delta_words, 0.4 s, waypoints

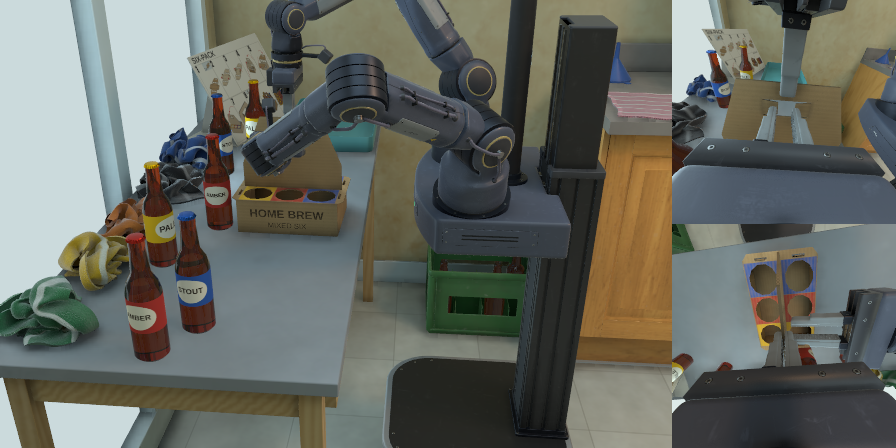R -111 469 1538, 0 100 0, -14 0 -99, 3. L -117 505 1514, 14 18 97, 99 0 -14, 21. Base. Camera 719, -1 43 90, 100 1 0

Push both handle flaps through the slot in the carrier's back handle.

R right 0 close 3 L right 1 down 2 away 12 cw 1 open 3 B500500500
